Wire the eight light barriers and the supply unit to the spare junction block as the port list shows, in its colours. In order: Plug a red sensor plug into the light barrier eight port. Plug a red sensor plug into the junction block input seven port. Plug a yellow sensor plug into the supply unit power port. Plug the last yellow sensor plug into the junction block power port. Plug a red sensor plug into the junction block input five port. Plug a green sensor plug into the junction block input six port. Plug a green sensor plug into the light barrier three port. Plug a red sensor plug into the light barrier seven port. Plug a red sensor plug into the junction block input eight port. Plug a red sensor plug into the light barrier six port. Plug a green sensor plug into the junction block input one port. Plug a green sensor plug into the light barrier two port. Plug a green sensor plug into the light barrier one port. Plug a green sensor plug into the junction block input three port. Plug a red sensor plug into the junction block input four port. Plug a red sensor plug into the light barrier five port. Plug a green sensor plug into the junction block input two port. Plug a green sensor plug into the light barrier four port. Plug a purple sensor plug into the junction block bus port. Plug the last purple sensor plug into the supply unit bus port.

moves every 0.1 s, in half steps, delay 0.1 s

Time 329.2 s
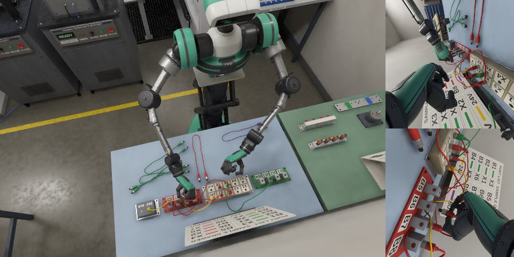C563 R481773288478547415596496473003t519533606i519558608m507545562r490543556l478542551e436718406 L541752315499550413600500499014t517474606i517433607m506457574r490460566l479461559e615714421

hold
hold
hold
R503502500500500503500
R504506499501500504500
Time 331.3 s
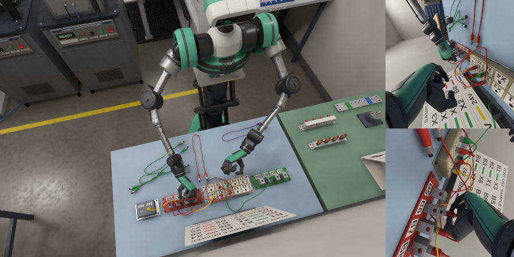C563 R483777289477547415596499473002t517534606i518558608m507545562r490543556l478542551e439720406 L541752315499550413600500499014t517474606i517433607m506457574r490460566l479461559e615714421

hold
hold
R496504501500502497500t502515492i503484491l501499500
R496500498497502494500t503520488i504480487
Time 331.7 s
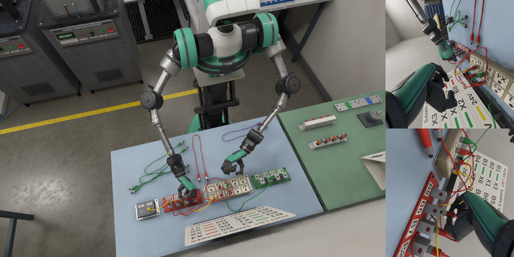C563 R483777290477547415596499473002t517534606i518558608m507545562r490543556l478542551e439721407 L541752315499550413600500499014t517474606i517433607m506457574r490460566l479461559e615714421

R496500498496500490500t504521488i505479486
R494502500496500490500t503521487
R494506503
R494512503
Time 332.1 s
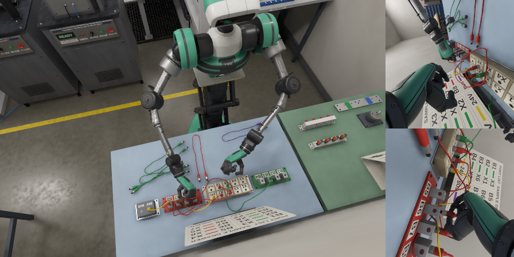C563 R482777289479547414596492473001t517535606i518557608m507545562r490543556l478541551e439722408 L540752315499550413600500499014t517474606i517433607m506457574r490460566l479461559e615714421

R493518504
R493524504
R493532504
R493536504
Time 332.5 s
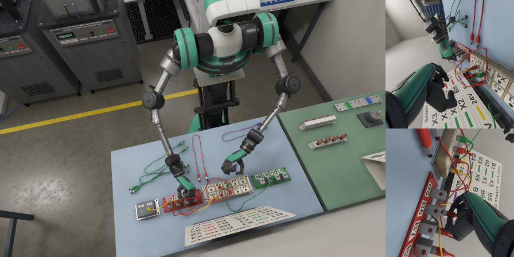C563 R482778289480546414596491473001t515535605i518558608m507545562r490543556l478541551e440723408 L541752316499550413600500499014t517474606i517433607m506457574r490460566l479461559e615714421

R491532502
R491524502
R494514503
R497504500 L497502497
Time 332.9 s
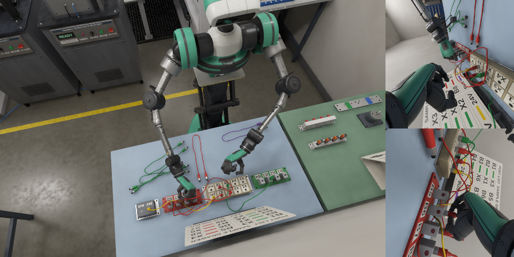C563 R482779290480546414596491473001t514535605i518558608m507545562r490543556l478541551e440723408 L541752316499550413600500499014t517474606i517433607m506457574r490460566l479461559e615714421

R499498499
R501494499
hold
R500494500t504519489i504480487
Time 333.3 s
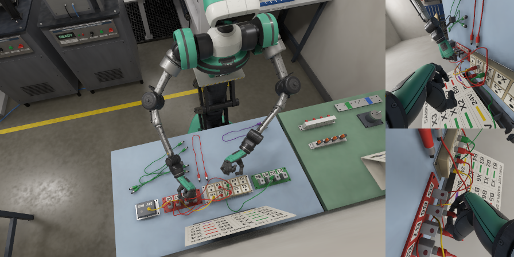C563 R482779289479547414596492473001t516535605i518558608m507545562r490543556l478541551e440723408 L540752315499550413600500499014t517474606i517433607m506457574r490460566l479461559e615714421

Rt503515492i503484491m500500499r500501499l500501500
Rt503511495i503487494l500501499
R500496500t503513494i503485492
Rt503516492i504483490m500500501l500500501
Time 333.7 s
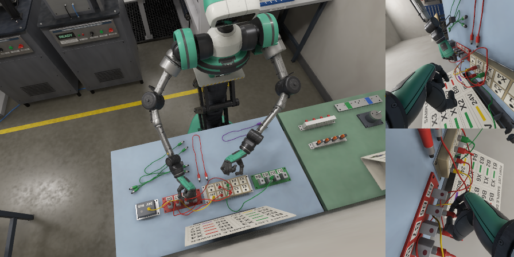C563 R482779289479547414596493473002t517534606i518557609m507545561r490544555l478542550e440723408 L540752315499550413600500499014t517474606i517433607m506457574r490460566l479461559e615714421

Rt503519490i504482488
Rt503519489i504481488r500500501
R500498500501500504500t503513493i503488491m500499503r500498502l501499502
R500498500502500509500t501502499i500500497m500498507r500498503l501499502
R500498500504500510500t501493501i499509499m500499507r500498508l501497507
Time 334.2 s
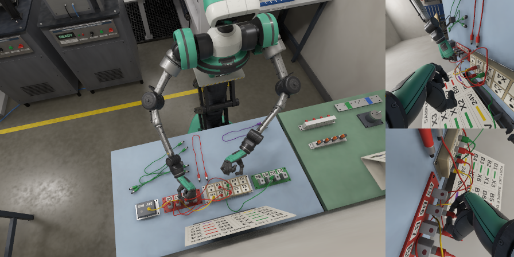C563 R482779289478547414596496473002t517534606i518558608m507544566r490542557l478541552e439722407 L540752315500550413600500499014t517474606i517433607m506457574r490460566l479461559e615714421

R501500501502500509500t500492502i499510500m500499508r500499506l500498504
R501500501503500506500t500491502i499510500m499500506r500499504
R501500501t500497499i500504500m499500502r500500503l500500502
R500490500t500500499i499500500m500501502
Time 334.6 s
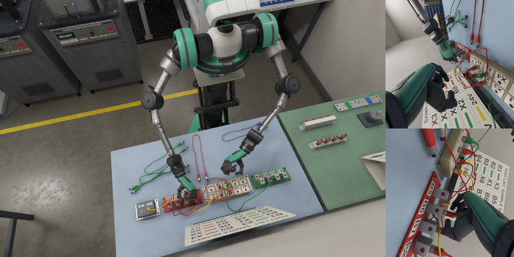C563 R482778289476547415596500473016t517525607i517569607m506543573r490540563l478539557e439721407 L540752315499550413600500499014t517474606i517433607m506457574r490460566l479461559e615714421

R500478500i500498500m500500502r500500503
R503456506504500499500r500500503l501500501
R506438516507500496500l501500501
R512424537514500495500
